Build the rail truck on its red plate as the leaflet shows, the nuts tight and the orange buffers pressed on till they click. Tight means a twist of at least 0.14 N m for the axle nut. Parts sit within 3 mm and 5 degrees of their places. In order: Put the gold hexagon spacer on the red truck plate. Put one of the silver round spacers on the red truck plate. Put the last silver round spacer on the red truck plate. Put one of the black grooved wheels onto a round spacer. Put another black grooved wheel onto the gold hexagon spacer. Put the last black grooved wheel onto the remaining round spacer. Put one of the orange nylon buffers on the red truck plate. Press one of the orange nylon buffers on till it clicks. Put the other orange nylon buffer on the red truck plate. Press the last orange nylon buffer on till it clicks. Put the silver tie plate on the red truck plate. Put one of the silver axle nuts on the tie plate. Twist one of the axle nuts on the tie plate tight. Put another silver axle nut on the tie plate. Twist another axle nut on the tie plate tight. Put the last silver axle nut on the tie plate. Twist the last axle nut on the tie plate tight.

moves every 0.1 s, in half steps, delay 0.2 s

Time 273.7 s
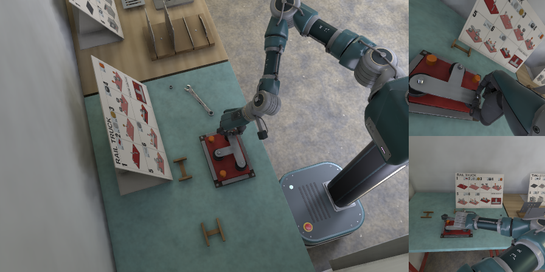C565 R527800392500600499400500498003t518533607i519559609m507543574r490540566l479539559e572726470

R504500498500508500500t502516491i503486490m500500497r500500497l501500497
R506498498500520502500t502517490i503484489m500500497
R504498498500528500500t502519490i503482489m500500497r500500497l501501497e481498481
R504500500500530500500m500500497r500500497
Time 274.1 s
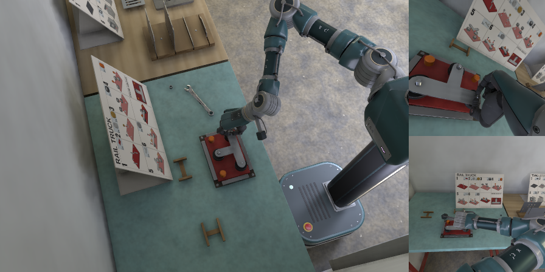C565 R527800392500600499400500503002t517534606i519558608m507544571r490540564l479539557e571726469

R504500498500530500500i503482488m500500497l500500498
R506500500500530500500m500500497r500500497l500500498
R506500500500532500500
R506500500502532498500t505518489m500500497r500501497l500501498
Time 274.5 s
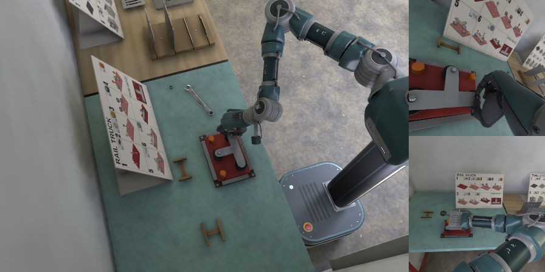C565 R527800392499600499404500527002t515534606i519558609m507544567r490540560l479540554e566727463

R506500500502524498500
R506500500500512500500
Rm500501498r499501498l500501499
hold
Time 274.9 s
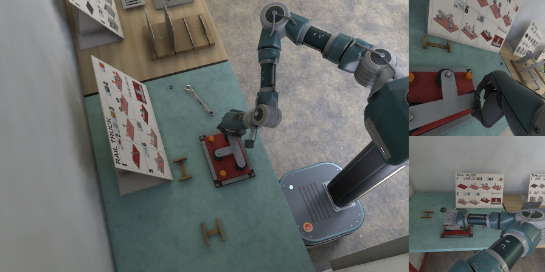C565 R527800391499600500409500542002t514534606i519558609m507544565r490541558l479541552e563728460

hold
Rt507518489r500502499
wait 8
Rt504510495i501490494
Rt499500500i500499500
R506500502t500499500i500501500
R504496504t500498500i501501500
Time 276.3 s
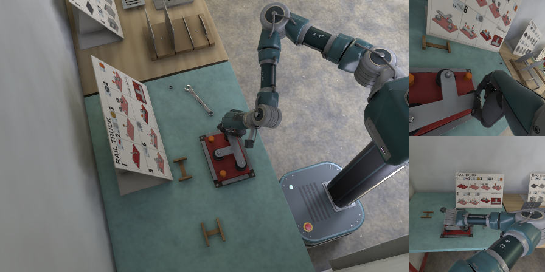C565 R527800391499600500409499542003t514534606i518558609m507545563r490543556l478542551e563728460

R498480506t500497501i500502500
R489464511t500497500i500503499
R469466530500504500500t501494500i499508499m500499504r500498504l500499502e517480523
R451478552500508500500t502496500i499506499m500498507r500499503l501497503e526480533
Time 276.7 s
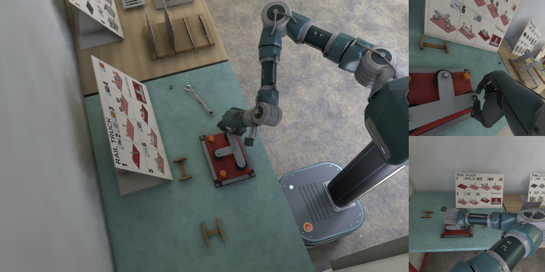C565 R526796393500600500410500543007t514531607i519561609m507545563r490543556l478542551e565727461

R437492567500508500500m500498507r500498507l500498505e530488535
R435504571500508500500t502500500m499500506r500500504l500499503e525494527
R435512571500508500500m499501504r500500504l500500502
R433514569500508500500m500501503r500500502l501500502
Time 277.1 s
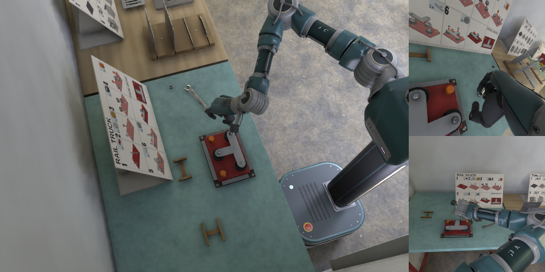C565 R514794406500600500412501548013t516527607i518567608m507543571r490541562l478539556e570724467

R433514569502508502500r500500502
R435514569502508502500m500500501r500500502
R435512571500508502500l500500502
R435512571500510502500r500499501
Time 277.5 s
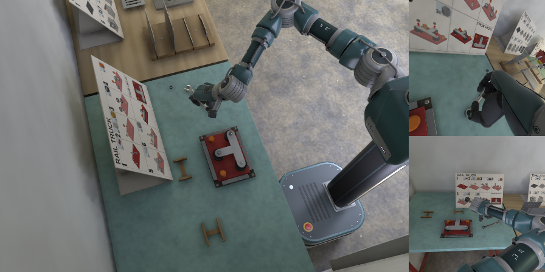C565 R499798421501600500415500553013t517528606i518567608m506543574r490541565l479539558e572725470

R433512571500510502500r500499501e487498489
R435514569500508500500e485500485
R433514567500508500500
R437520567502508502500
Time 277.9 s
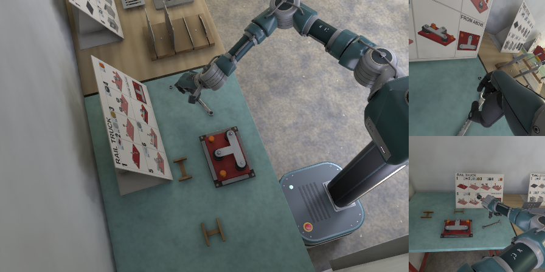C565 R484801437501600500419501558013t517528606i518567608m506543574r490540566l478539559e570725468

R445524559502508502500
R458528546500508502500
R475530525
R490526510
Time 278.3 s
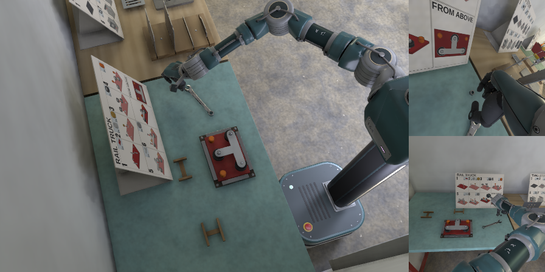C565 R472807450501600500422501563013t517528606i518567608m506543574r490540566l478539560e565729462

R500516502
hold
hold
hold
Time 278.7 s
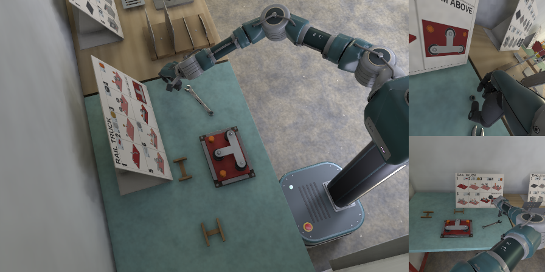C565 R470811452500600500423500563013t517528606i518567608m506543574r490540566l478539560e564731460

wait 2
R502500496
R500504492
R500506492
R502506496502500500500
R504504500
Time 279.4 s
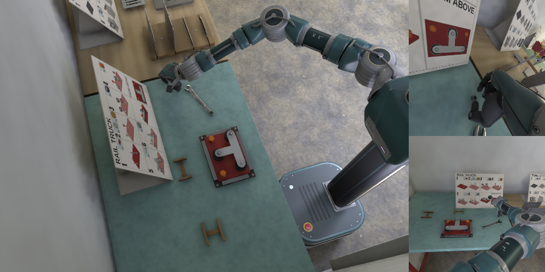C565 R470811451500600500423500563013t517528606i518567608m506543574r490540566l478539560e564731460

R504504500
R504504498
R502504496
R502502498
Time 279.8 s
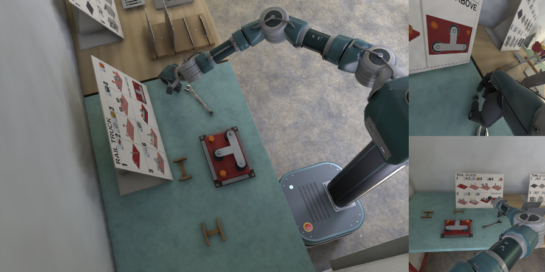C565 R470813451500600501423500563013t517528606i518567608m506543574r490540566l478539560e563732459

hold
R504500498
R504502498
hold
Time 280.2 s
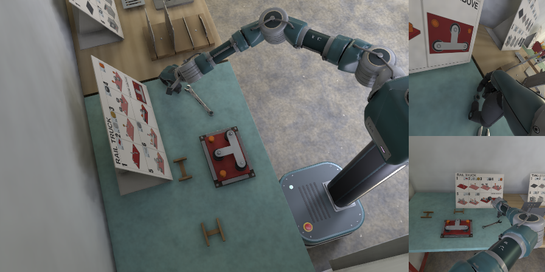C565 R470814451500600501423500563013t517528606i518567608m506543574r490540566l478539560e563733459

R502502498i499500500
R502504498
R504498498
hold
hold
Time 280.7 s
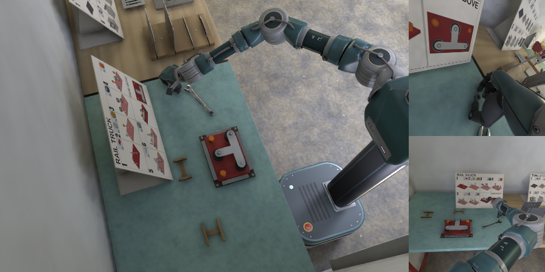C565 R470814451500600501423500563013t517528606i517567607m506543574r490540566l478539560e563733458

Ri500500501
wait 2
Rt501503500i500497500
Rt500505500i500495500
hold
Rt500503500i501495500
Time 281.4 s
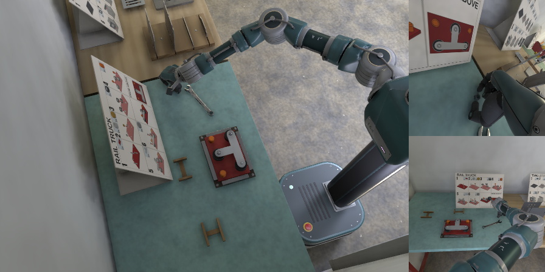C565 R470814451500600501423500563011t517529606i517565608m506543574r490540566l478539560e563733459

Ri500495500
Rt500501500i500495500
Rt500502500i500495500
Rt500499499i500499499
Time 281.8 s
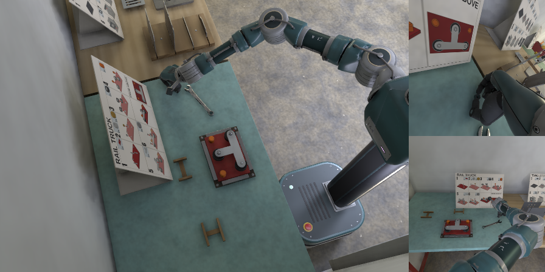C565 R470814451500600501423500563004t517533607i518560608m506543574r490540566l478539560e563733459

Rt501502498i501498498m500500499r500500498l501500498
Rm500500497r500500497
R502500498t501504499i501497499l501500497
Rt500503499m500500497r500500497
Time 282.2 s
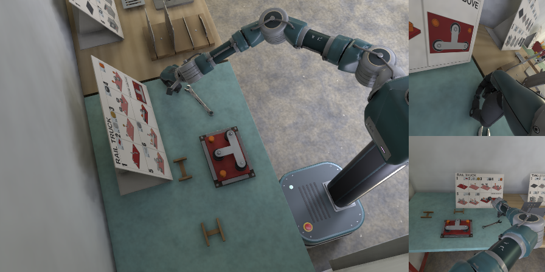C565 R470814451500600501423500563004t517532606i518558607m506543574r490540566l479539559e563733459

Ri500496499m500500497r500500497l500500497
Rm500500497r500500497
Rm500500497r500500497l500500498
hold
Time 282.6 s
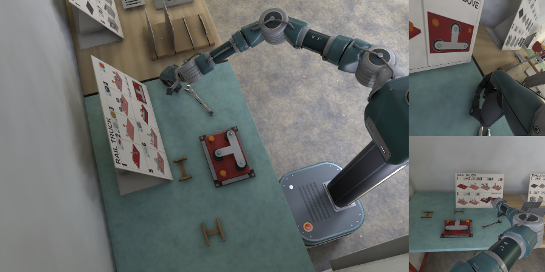C565 R470814451500600501423500563002t518534606i519558607m506543569r490540561l479539555e563733458

R504502500m500500497r500501498l500501498
hold
hold
R504492500m500501499r499501499l500501499
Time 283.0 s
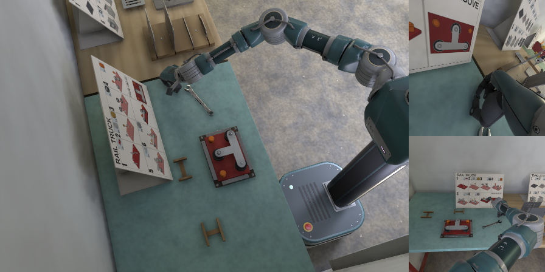C565 R470814451500600501423500563002t518534606i518558607m506543565r490541558l479540553e563733458

R506484498
R512472489
R521464477
R536462456500494500500
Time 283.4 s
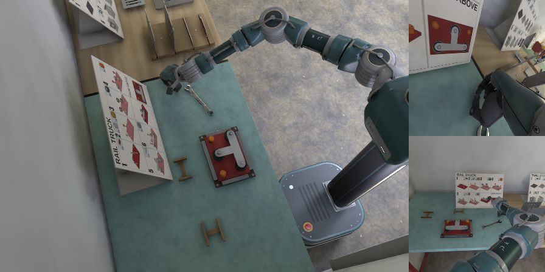C565 R471812450501600501423500563003t518534606i518558608m506544564r490542557l478541552e564732460

R549468436500488500500
R558474423500486500500
R562480419500486500500e513488515
R564484417500486500500e508490510
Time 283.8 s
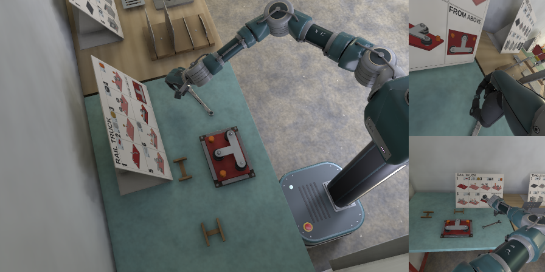C565 R480805438500600501418499558003t518534606i518558608m506544564r490542557l478541552e568729465

R564484419498486500500e504492506
R564484419498486498500
R564482417500486498500
R562482415500486498500
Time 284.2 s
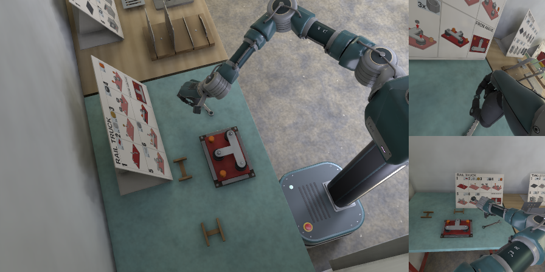C565 R493801421500600500413499549003t518534606i518558608m506544564r490542557l478541552e569727467

R562484417500486500500
R564484419500486500500e485492485
R564484419500486498500
R564482417500484498500
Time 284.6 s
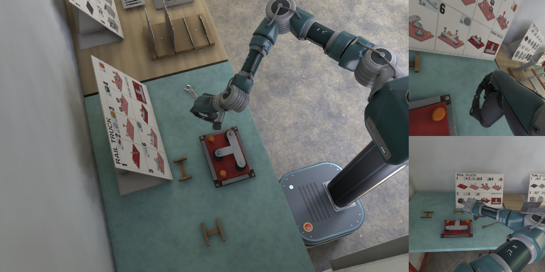C565 R506798403499600500408499540003t518534606i518558608m506544564r490542557l478541552e567726464

R564484417500484500500
R564484417500486500500
R564484417500486500500e470500457
R564486417500486498500e468498450
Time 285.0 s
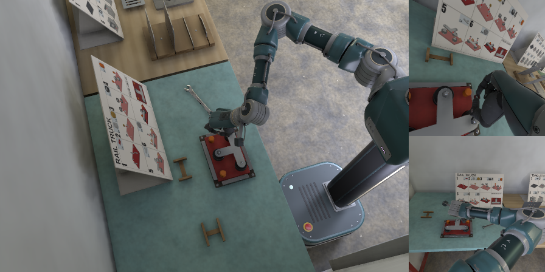C565 R518795388499600500405499531003t518534606i518558608m506544564r490542557l478541552e563726459

R562488419500488498500e467502444
R555498427500492500500e469506439
R547508440
R532518460
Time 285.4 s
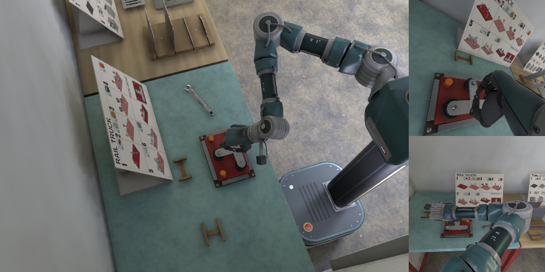C565 R532792369500600500402500521003t518534606i518558608m506544564r490542557l478541552e554727444

R517522481
R506516494
hold
hold
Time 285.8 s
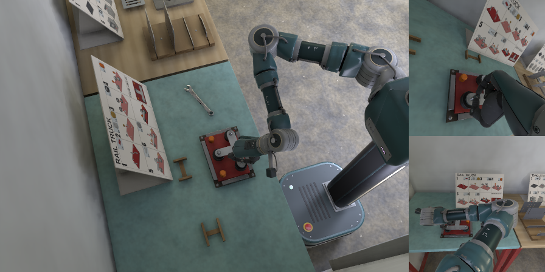C565 R536796363500600500402500521003t518534606i518558608m506544564r490542557l478541552e552730439

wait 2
R502502500
R500504500
R500504498
R502504498
hold
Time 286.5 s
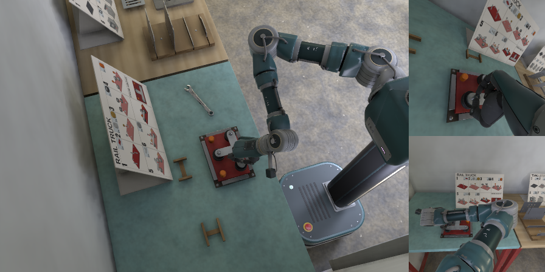C565 R536797363500600500402500521003t518534606i518558608m506544564r490542557l478541552e552731439

R504502500
R502502498
R502504498
hold
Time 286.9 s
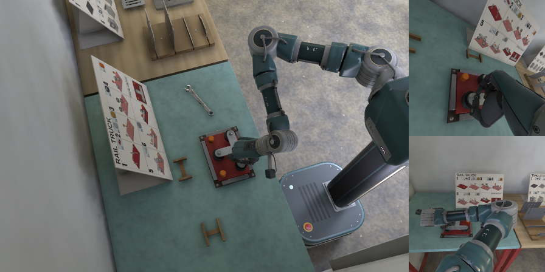C565 R536798363500600500402500521003t518534606i518558608m506544564r490542557l478541552e552731438

R504502500
R502502500
R502504498
hold
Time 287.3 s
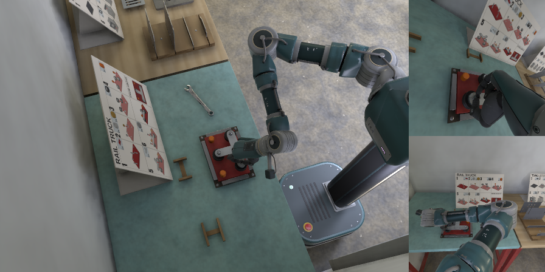C565 R536799363500600500402500521003t518534606i518558608m506544564r490542557l478541552e552732438

R502502500
R502504500
R502498498
R502498498
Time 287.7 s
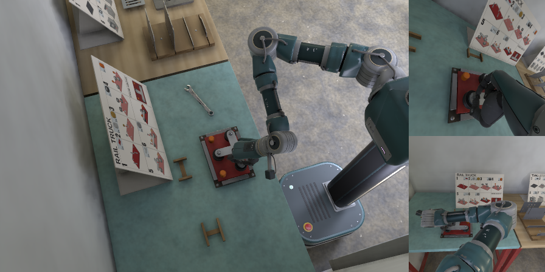C565 R536799363500600500402500521003t518534606i518558608m506544564r490542557l478541552e552732438

hold
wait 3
R502500500
R502500500500506500500t500505498i502493496r500501500
R504500500500524500500t500507497i502491495r500501499
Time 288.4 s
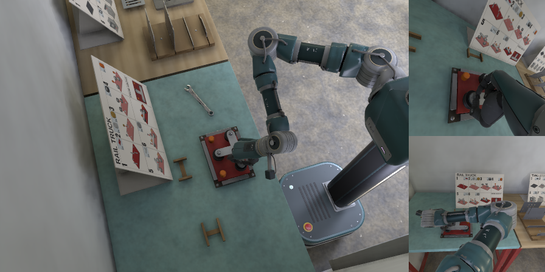C565 R536799363500600500402500521003t518534606i518558608m506544564r490542557l478541552e552732438

R504500500500546500500m500501499
R504502498500574498500t500508497i501491495l500501499e483510441
R506502498500594498500r500501499e476478423
R506500498500602500500e478456417
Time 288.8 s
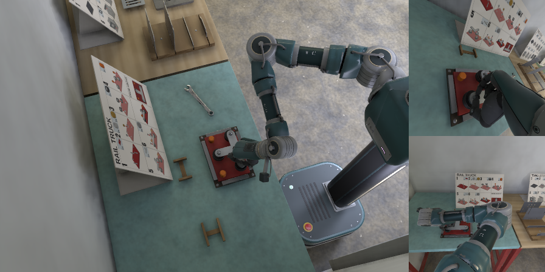C565 R536799363500600500414500552003t518534606i519557607m506545563r490542557l478541552e550734431

R506500496500598500500e482446427
R506500498500564500500
R504498498e499488482
hold
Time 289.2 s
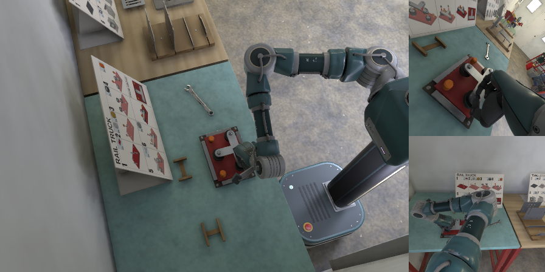C565 R536799363500600500460500592003t517534606i519558607m506545563r490543556l478542551e547727418

R504500498500500500500
Rt500506497i501493496
Rt500502499i500498499e500496496
R504500498500500500500t500499500i500501500e498486494
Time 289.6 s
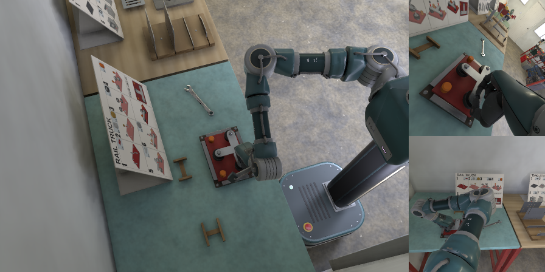C565 R536799363500600500464500593003t518534607i519557607m506545563r490543556l478542551e546725416

R504500498500494500500t500498500i500501500e498480496
R502498500500482500500t500497501i500502500e498478502
R500496500500446500500t500497500i500502500
R500500500500412500500i500502500
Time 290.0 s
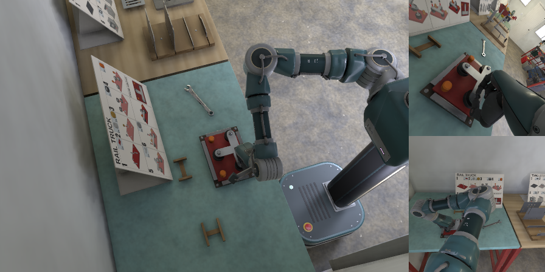C565 R536799363500600500459500591006t518532607i518560608m506545563r490543556l478542551e546722415

R500500502500394500500
R498498500500390502500
R500498498500390502500t500501500i500502500m500499504r500500503l500500502e522474581
R500498498500392500500m500498507r500498506l501498505
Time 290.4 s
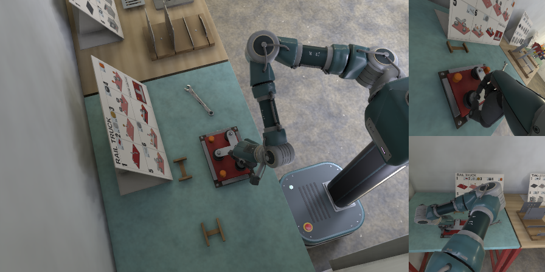C565 R536799363501600500409501541009t518530606i518561608m506545563r490543556l478542551e548716427

R500498498500394500500m500498508r500499504l501497505
R500498498500394500500m500500506r500498505l501498505e543502598
R500500498498394500500m500500504r500498504l500500503
R500500498498396500500l500500502
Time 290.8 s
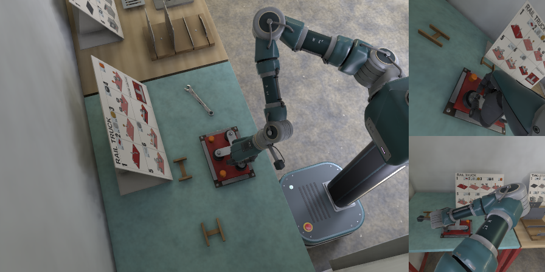C565 R536799363501600501407501464008t518531606i518563608m506543572r490542562l479539556e555713446

R500498496498420500500r500500502l500500502
R498496496498452500500
R500498496498470500500i499500500r500500501
R500498498498474500500e499464484
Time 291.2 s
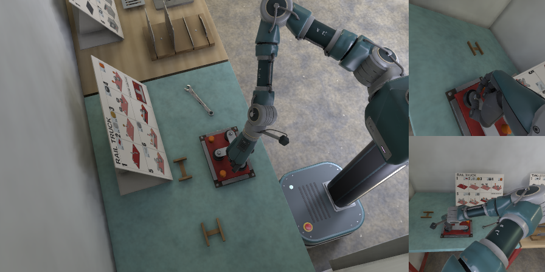C565 R535799363500600501443501418008t518531606i518563608m506543574r490540565l478539559e559707452

R502498500500472500500
R502498498500472500500e494452466
R502498498500474500500e495466472
R502500500500474500500e497484484
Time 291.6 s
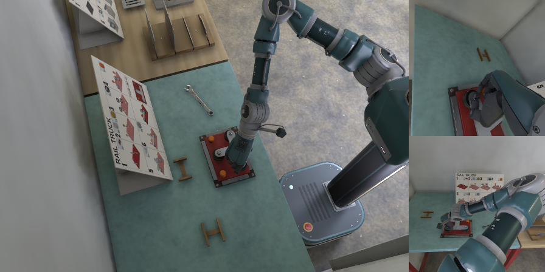C565 R535799362500600500461500408008t518531606i518563608m506543574r490540566l478539559e559699447

R502500500500474500500e498502496
R502500496500472500500
R506500494500472500500
R506500498500472500500
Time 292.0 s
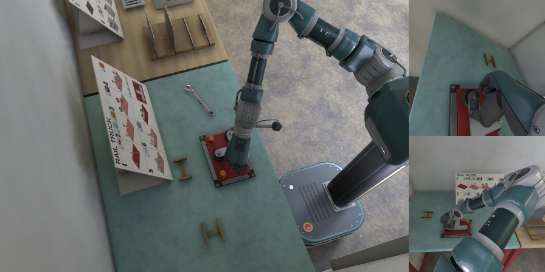C565 R535799362500600500479500402008t518531607i518563608m506543574r490540566l478539559e558699447

R504498498500474500500e505560530
R504498498500474500500
R504500500500474500500e503548514
R504500498500470500500e500548508
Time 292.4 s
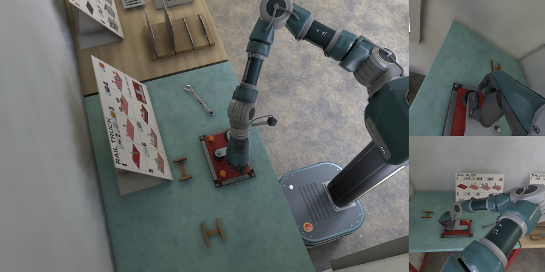C565 R535799362500600500496500400008t518531607i518563608m506543574r490540566l478539559e559709452

R502500498500444500500e492562494
R504500498500414500500
R506500496500398500500
R506498494500392502500e462522422
